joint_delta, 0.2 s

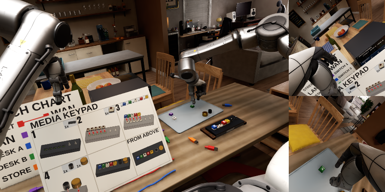R joints 113 38 -111 76 -87 88 -61, 681 -136 66, -1 0 -100, 41 -91 -1, 16, tips 15 28 134, 16 74 135, 7 47 80, -11 44 71. L joints 62 91 -13 111 92 -100 38, 535 454 332, 0 0 -100, -100 0 0, 104, tips 9 10 133, 25 -112 135, 7 -113 135, -11 -113 131. Torso joints 539. Base. Camera -8 359 516, 86 -26 -43, -34 -93 -13

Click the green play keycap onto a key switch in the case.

R473451493397527543540499t500500500i500499500m500500500r500500500 L500501501501502500501500 B500500500
